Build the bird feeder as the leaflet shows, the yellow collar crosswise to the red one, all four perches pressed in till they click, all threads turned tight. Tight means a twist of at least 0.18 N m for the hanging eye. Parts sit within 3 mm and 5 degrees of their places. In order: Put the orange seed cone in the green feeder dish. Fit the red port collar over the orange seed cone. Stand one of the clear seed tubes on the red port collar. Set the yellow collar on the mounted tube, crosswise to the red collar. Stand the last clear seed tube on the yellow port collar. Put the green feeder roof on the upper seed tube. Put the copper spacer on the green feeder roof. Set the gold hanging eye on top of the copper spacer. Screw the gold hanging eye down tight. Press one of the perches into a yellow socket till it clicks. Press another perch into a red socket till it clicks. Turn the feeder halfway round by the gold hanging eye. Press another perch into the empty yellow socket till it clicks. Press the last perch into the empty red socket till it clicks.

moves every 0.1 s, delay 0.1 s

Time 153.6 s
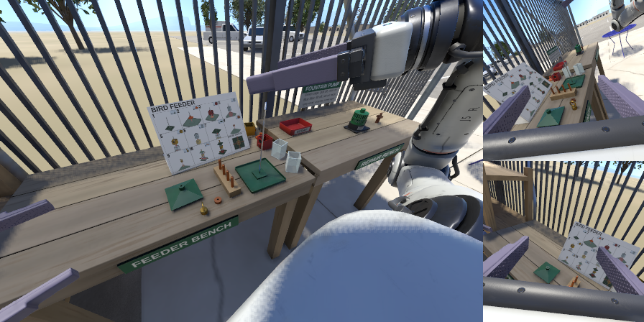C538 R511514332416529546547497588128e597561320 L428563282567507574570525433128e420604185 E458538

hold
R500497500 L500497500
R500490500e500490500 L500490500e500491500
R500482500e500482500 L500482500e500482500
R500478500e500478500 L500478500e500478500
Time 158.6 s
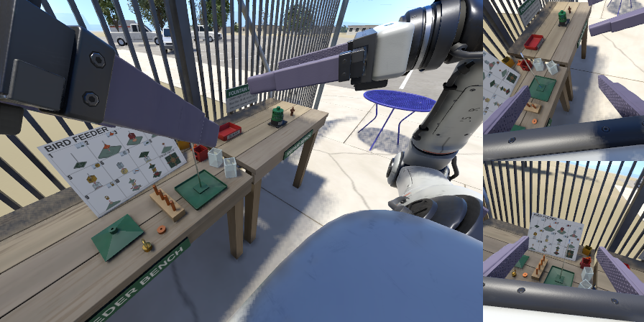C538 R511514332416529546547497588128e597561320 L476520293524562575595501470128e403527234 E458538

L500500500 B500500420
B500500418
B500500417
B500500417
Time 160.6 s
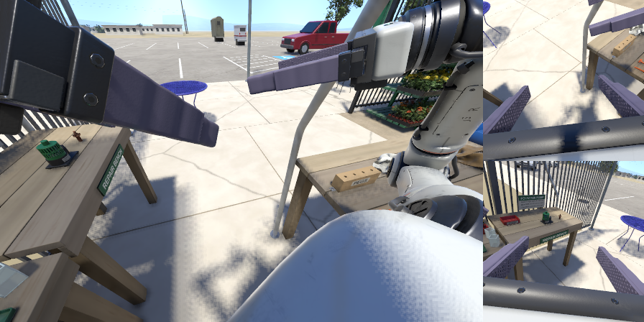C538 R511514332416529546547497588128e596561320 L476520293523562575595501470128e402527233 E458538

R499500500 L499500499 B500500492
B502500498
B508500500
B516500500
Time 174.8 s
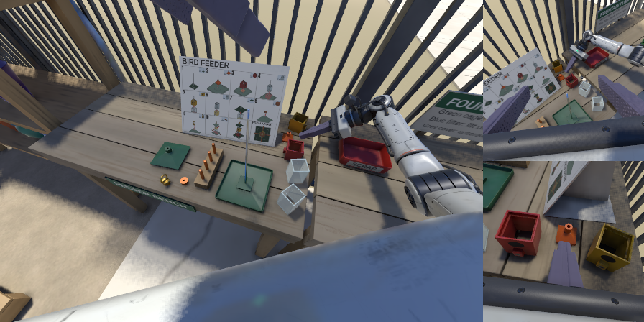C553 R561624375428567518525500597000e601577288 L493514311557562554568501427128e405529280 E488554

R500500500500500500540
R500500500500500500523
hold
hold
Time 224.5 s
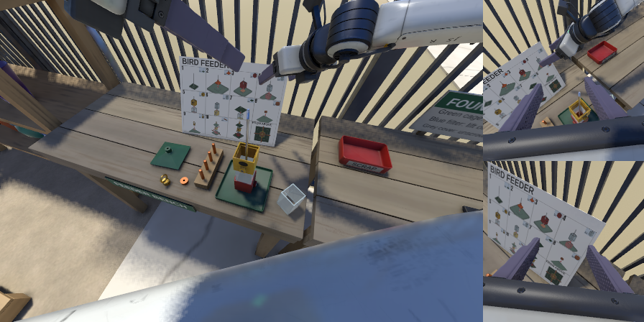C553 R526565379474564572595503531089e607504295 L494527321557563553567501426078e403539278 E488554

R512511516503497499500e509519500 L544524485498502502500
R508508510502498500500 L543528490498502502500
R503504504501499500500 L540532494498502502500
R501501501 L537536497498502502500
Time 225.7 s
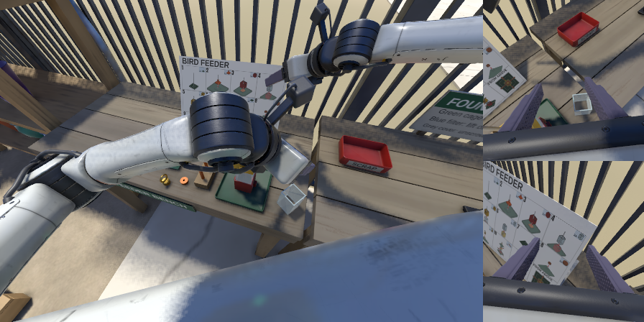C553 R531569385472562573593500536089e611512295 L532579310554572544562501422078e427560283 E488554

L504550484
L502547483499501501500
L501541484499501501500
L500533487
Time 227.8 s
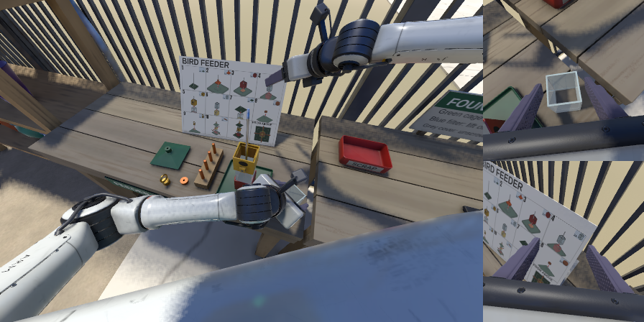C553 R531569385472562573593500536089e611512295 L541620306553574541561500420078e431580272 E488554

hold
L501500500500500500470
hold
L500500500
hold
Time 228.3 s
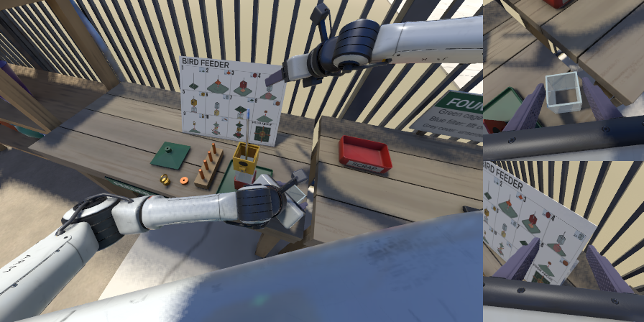C553 R531569385472562573593500536089e611512295 L542621306553574541561500420070e432580272 E488554

hold
hold
L500500500500500500495
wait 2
L499496500
L498492499
L497485498499501499500
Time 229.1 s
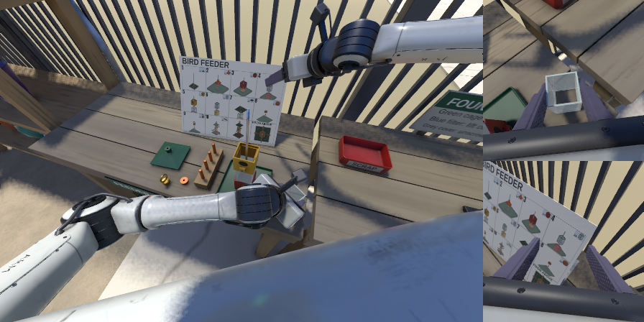C553 R531569385472562573593500536089e611512295 L541620306553574541560500420052e431580272 E488554

L496478497
L495469497499503499500e494483510
L494461497499505499500
L494454497499508498500
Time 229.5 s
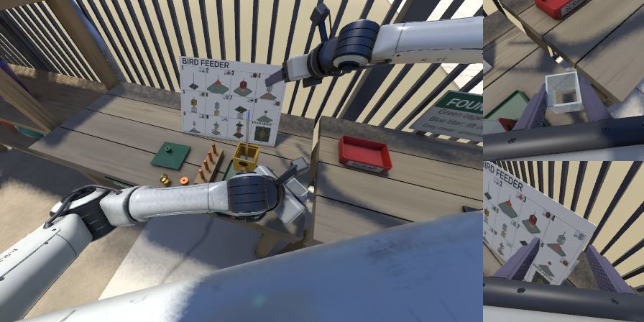C553 R531569385471562573593500536089e611512295 L540611305555574539559499419052e429576274 E488554

L495450496498509498500
L494449497498510498500
L494448497498512497500
L494447497498512497500
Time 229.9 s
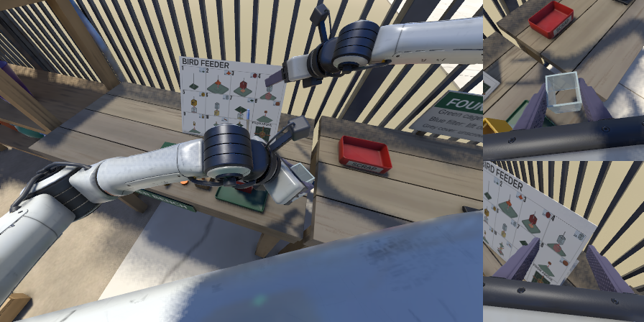C553 R531570385471562573593500536089e611512295 L537589303562573529547495412052e425565280 E488554

L493447498498513497500
L492448498498514497500
L492448498498514496500
L491449499499515496500
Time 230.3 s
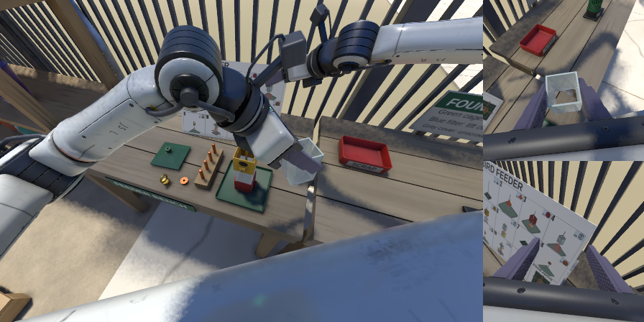C553 R531570385471562573593500536089e611512295 L534566302569571514529491405052e421553283 E488554

L489451501499516496500
L487456503499517497500
L486461505500517497500
L482469510502517498500
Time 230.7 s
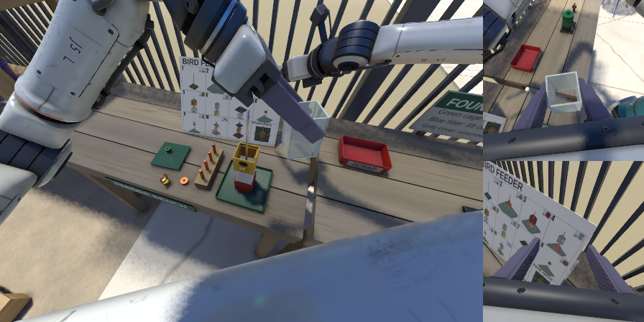C553 R531569385472562573593500536089e611512295 L529545302574567496505488401052e422544286 E488554

L478476515503516499500
L474483521504514501500
L471490525506512503500
L472500527507509505500
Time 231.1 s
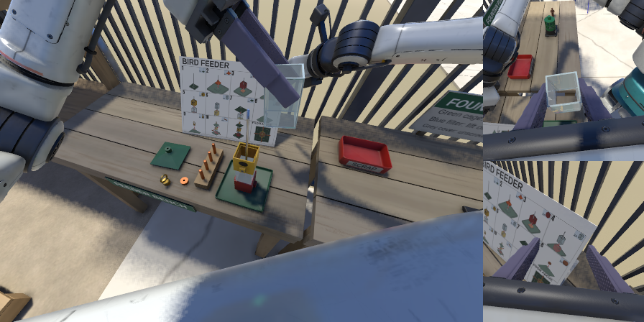C553 R531570385472562573593500536089e611512295 L518533310571567479478493403052e424536287 E488554

L474509526506506505500
L480519520505503504500
L486528514504500504500
L493538508
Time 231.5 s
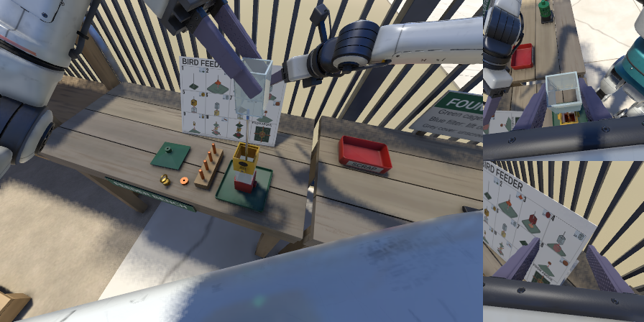C553 R531570385472562573593500536089e611512295 L508537319566572479471499404052e424532287 E488554

L498544503
L500546500e494532495
L500545500e495531494
L500539500
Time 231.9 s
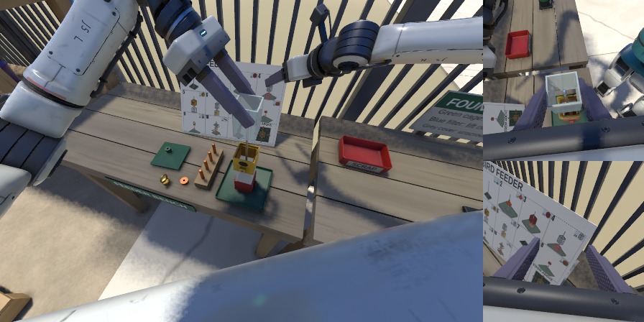C553 R531569385471562573593500536089e611512295 L506557321564574480471500404052e421543285 E488554

L500531500
L500522500
L500514500
L499506500
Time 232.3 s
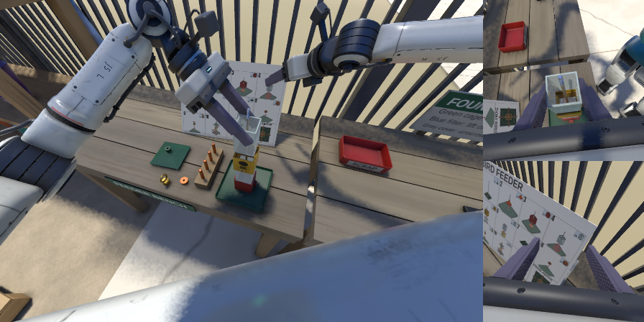C553 R531569385471562573593500536089e611512295 L506569321564574480471500404052e419551283 E488554

hold
L500500500
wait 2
L500502499
L500504499500501500500
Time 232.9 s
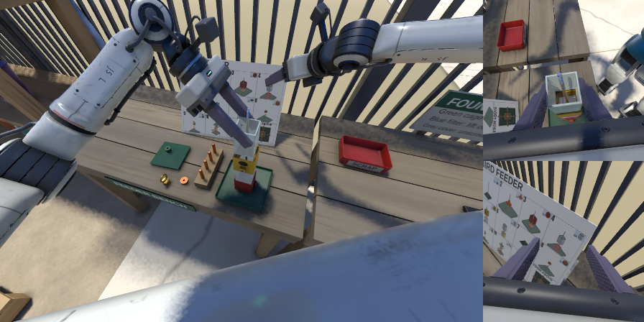C553 R531569385472562573593500536089e611512295 L506570321564574481471500404052e418552283 E488554

L500505500
L501505500
L500505500
L500505500
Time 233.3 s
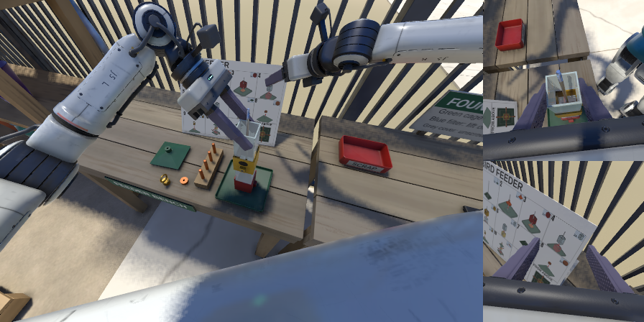C553 R531569385472562573593500536089e611512295 L506573321564574480470500405052e419553282 E488554

L500505500
L500505500
L500504500
L500504500
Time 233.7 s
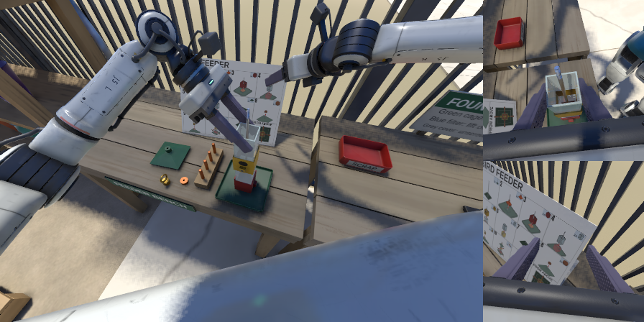C553 R531569385472562573593500536089e611512295 L506575321564574480470500404052e418554282 E488554

L500503500
hold
hold
L500500500500500500500
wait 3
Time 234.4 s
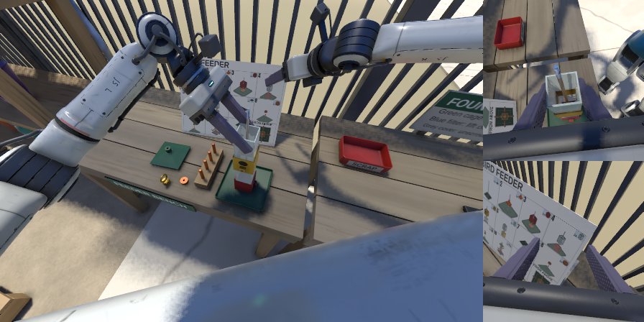C553 R531569385472562573593500536089e611512295 L506575321564574480470500404052e418555282 E488554

L500500500500500500526
hold
hold
hold
hold
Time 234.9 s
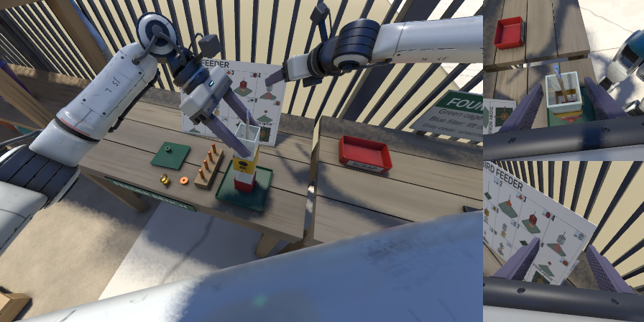C553 R531569385472562573593500536089e611512295 L506575321564574480470500404078e418555282 E488554

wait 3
L498498501
L495496502
L490490503
L485485504
L478485507500498500500
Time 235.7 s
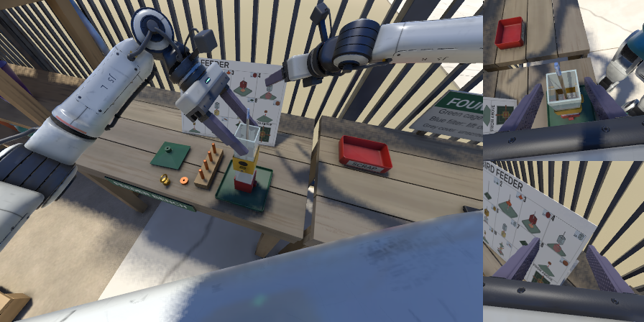C553 R531569385471562573593500536089e611512295 L504573321564574480470500404078e417554282 E488554

L473489510500497500476
L467497512499495499500
L463506514500492498500
L460515516500489498500
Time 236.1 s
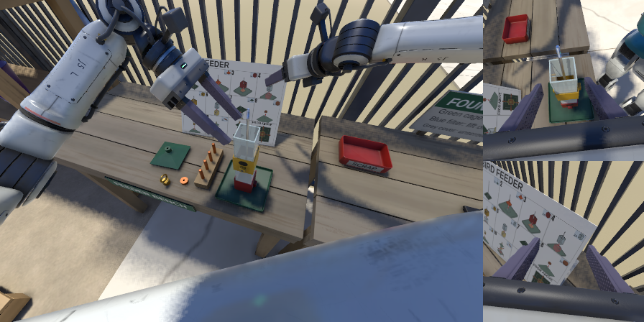C553 R531569385471562573593500536089e611512295 L492568325565574483475500403078e411551280 E488554

L458522516500488498500
L456526517500487498500
L456526516500486498500
L456527515500485498500
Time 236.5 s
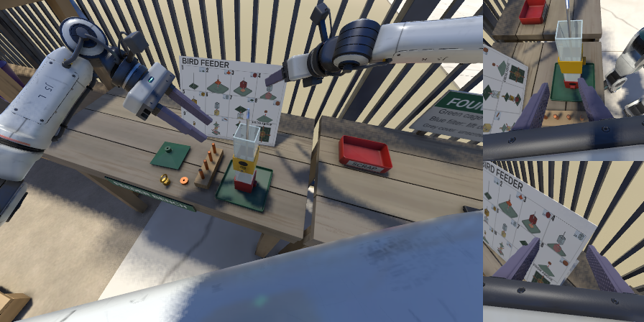C553 R531569385471562573593500536089e611512295 L477576331569572494490501401054e399557271 E488554

L456528515501485498500
L456529515501485498500
L456529515500484498500
L456529515500484498500
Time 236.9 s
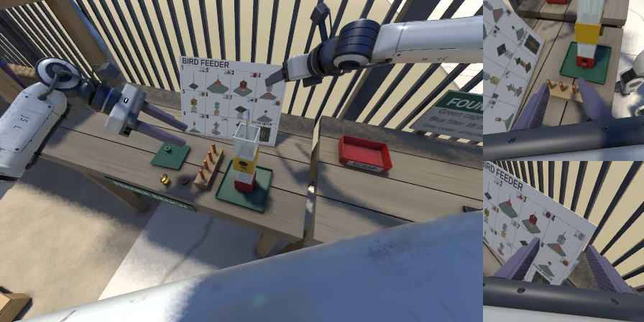C553 R531569385471562573593500536089e611512295 L457588338571569510512501401054e390563260 E488554

L456529514500484498500
L457529514501484498500
L458528514501485498500
L463524513500488498500
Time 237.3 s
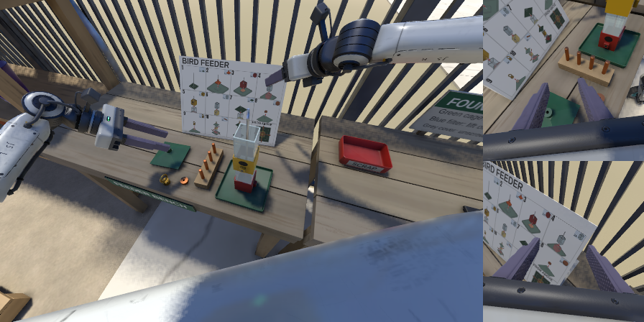C553 R531569385471562573593500536089e611512295 L435602344569566529539501408054e385567250 E488554

L470520510500490499500
R500500500 L480514507500493499500
L487509504500495500500
L494504503
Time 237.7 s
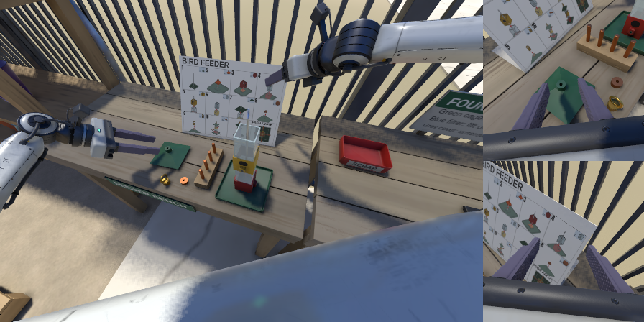C553 R531569385471562573593500536089e611512295 L422611349566564540552499415054e385569247 E488554

hold
hold
hold
L503502501
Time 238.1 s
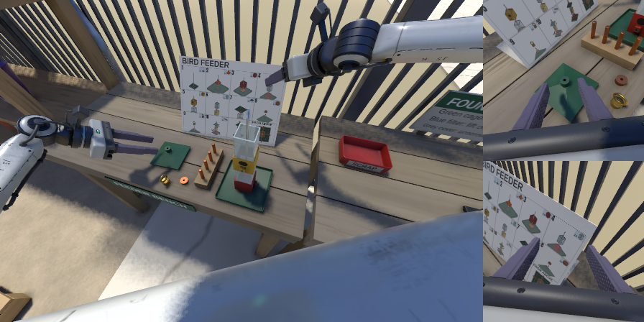C553 R531569385472562573593500536089e611512295 L420612349564565541554500416054e385569247 E488554

L505504502
L508507504
L511510506
L514512507
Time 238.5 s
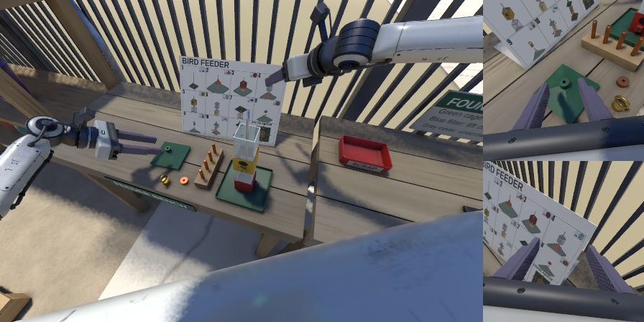C553 R531569385472562573593500536089e611512295 L423614351564565541554500416054e386570248 E488554

L515513508
L513513507
L510510506501500500500
L507507504
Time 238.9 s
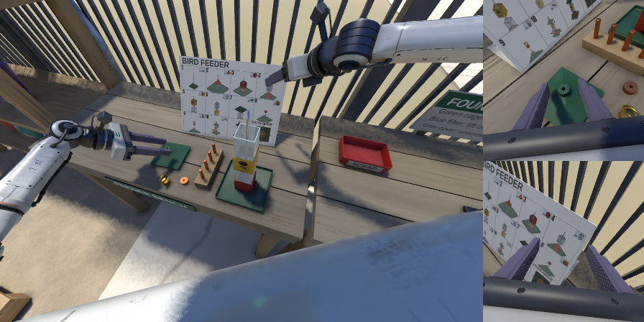C553 R531569385472562573593500536089e611512295 L429620354564565541554500416054e390572251 E488554

L504504503
L502502501
hold
L500500500
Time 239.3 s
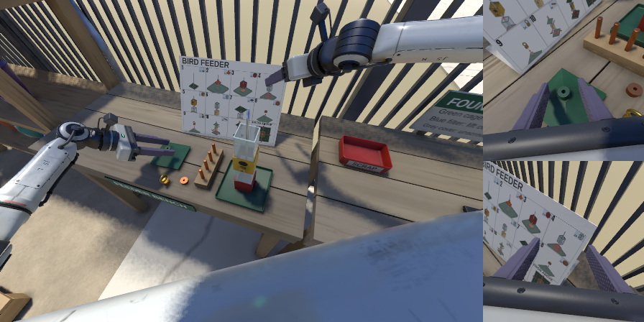C553 R531569385472562573593500536089e611512295 L430621355564564542554500416054e391573252 E488554

L500500500500500500460
L500500500500500500460
L500500500500500500460
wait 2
L500499500500500500465
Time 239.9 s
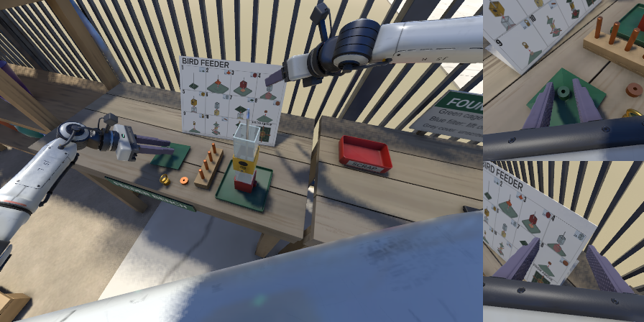C553 R531569385472562573593500536089e611512295 L430621355564564542554500416024e391573252 E488554

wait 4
L500500500
hold
hold
L500496500
L500491500
